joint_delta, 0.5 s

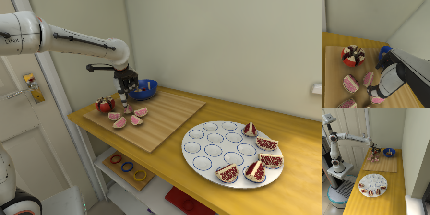R joints -35 7 102 15 48 -60, 493 404 91, 0 0 -100, 41 91 0, 48, tips 21 19 177, 21 114 178, 9 62 105, -14 57 94, -30 55 84. Torso joints 333. Base. Camera 282 -365 452, 41 77 -48, 86 -51 -9

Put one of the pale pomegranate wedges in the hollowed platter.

R500507507509489495501t500500500i500501500m500500500r500500500l500501500 B500500500
